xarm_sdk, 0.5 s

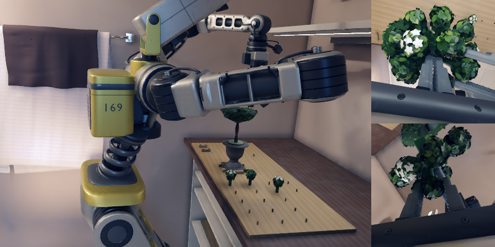R 427 25 1135, 19 94 -29, -92 27 29, 34. L 427 74 1122, 0 0 -100, -22 -97 0, 4. Base. Camera -163 -886 1255, 33 91 -25, 94 -33 6
right.set_servo_cartesian([427.0, 25.3, 1134.7, 134.7, 65.6, -149.3])
right.set_gripper_position(260)
left.set_servo_cartesian([427.2, 73.8, 1122.3, 179.9, 0.3, -12.9])
left.set_gripper_position(30)
base.move(0.0, 0.0, 0.0)

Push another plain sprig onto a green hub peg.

right.set_servo_cartesian([426.9, 28.7, 1130.2, 134.7, 65.6, -149.2])
right.set_gripper_position(337)
left.set_servo_cartesian([427.1, 73.8, 1122.7, 179.9, 0.2, -12.9])
left.set_gripper_position(0)
base.move(0.1, 0.0, 0.0)
